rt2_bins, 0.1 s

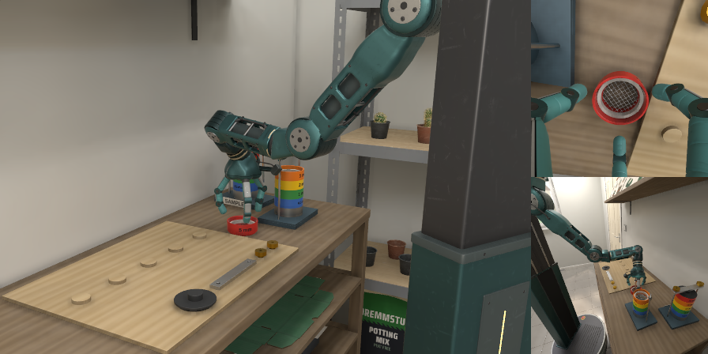R 541 109 57, 0 0 -100, -21 98 0, 91, tips 0 -54 152, 47 27 152, -46 27 152. Base. Camera -692 769 509, 83 -49 -25, -50 -86 2

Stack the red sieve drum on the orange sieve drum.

0 128 129 122 128 128 128 97 128 128 128 128 128 128 128 128 128 128 128 128
